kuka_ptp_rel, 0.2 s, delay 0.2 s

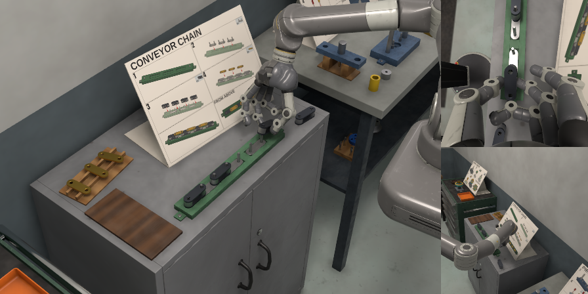R joints 76 89 81 102 140 -84 -128, 555 -97 63, -2 48 -88, 99 -13 -9, 19, tips 0 -31 177, 30 39 178, 0 11 177, -30 -25 119. Torso joints 884. Base. Camera -52 1139 1210, 39 -63 -67, -85 -52 0

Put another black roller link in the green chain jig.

PTP_REL {A1 0.04, A2 0.26, A3 -0.25, A4 0.08, A5 -0.63, A6 0.36, A7 -0.16}
GRIP(18.0)
SET_thumb({thumb_x 0.0, thumb_y -1.4, thumb_z 1.1})
